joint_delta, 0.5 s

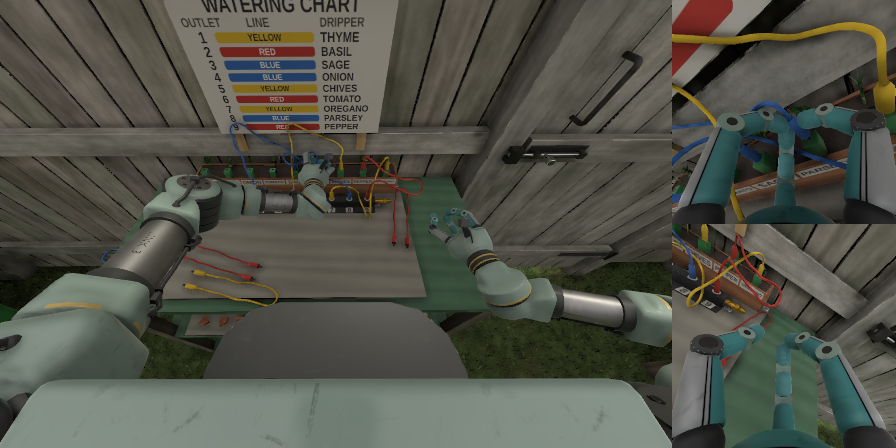R joints 40 72 -85 134 -18 -71 -146, 480 -302 160, 97 10 -23, 10 -99 0, 17, tips 0 -34 146, 8 4 147, -7 3 146. L joints 73 13 -112 74 12 -83 -133, 742 75 145, 99 7 -14, 6 -100 -7, 7, tips 0 24 131, 5 1 132, -5 0 131. Torso joints 425. Base. Head 0 53. Camera 100 -3 632, 60 0 -80, 0 -100 0

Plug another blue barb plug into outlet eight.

R500500500499501500500499t500500500i499500499m501500500 L494496497488493506504513t500487494i477510475m524510475 B500500500 E500500
